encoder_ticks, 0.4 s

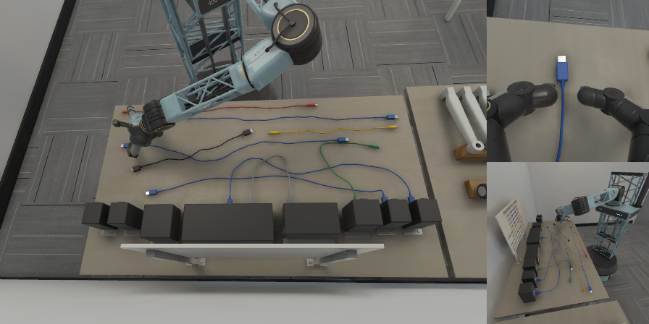R joints -5 92 -66 114 77 30 117, 319 -552 50, -43 -52 -74, -82 56 9, 20, tips 0 -23 158, 30 124 157, 0 21 160, -30 124 157. Torso joints 570. Base. Camera 992 -383 976, -36 14 -92, 53 85 -7
1994,3089,1299,3348,2927,2389,3383,20,0,-23,158,30,124,157,0,21,160,-30,124,157,570,0,0,2048

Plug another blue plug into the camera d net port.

2025,3116,1323,3316,2942,2366,3383,20,0,-23,158,30,124,158,0,20,160,-30,124,157,570,0,0,2048
